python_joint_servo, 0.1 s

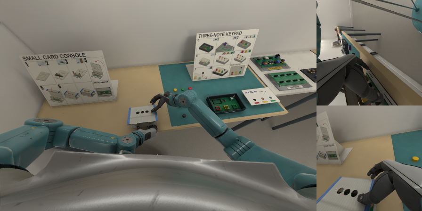R joints 26 14 -43 94 44 -57 58, 425 53 70, -32 73 -60, 93 12 -35, 61, tips 15 9 124, 21 85 125, 4 86 125. L joints 41 36 -102 124 -19 -70 11, 314 78 22, 67 28 -69, -19 96 21, 55, tips 15 1 125, 15 -94 125, 6 -44 75. Torso joints 361. Base. Camera 117 3 601, 51 3 -86, 5 -100 0
right.servo_j([0.456, 0.250, -0.754, 1.641, 0.763, -0.993, 1.005])
right.gripper.move(0.061)
right.move_thumb(0.015, 0.009, 0.124)
right.move_index(0.021, 0.085, 0.125)
right.move_middle(0.004, 0.086, 0.125)
left.servo_j([0.715, 0.636, -1.788, 2.172, -0.329, -1.216, 0.186])
left.gripper.move(0.055)
left.move_thumb(0.015, 0.001, 0.125)
left.move_index(0.015, -0.094, 0.125)
left.move_middle(0.006, -0.044, 0.075)
torso.move(0.361)
base.move(0.000, 0.000, 0.000)

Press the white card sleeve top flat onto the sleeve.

right.servo_j([0.441, 0.256, -0.756, 1.659, 0.736, -0.964, 0.995])
right.gripper.move(0.063)
right.move_thumb(0.012, 0.009, 0.124)
right.move_index(0.021, 0.086, 0.125)
left.servo_j([0.730, 0.637, -1.776, 2.158, -0.303, -1.203, 0.182])
left.move_index(0.015, -0.095, 0.125)
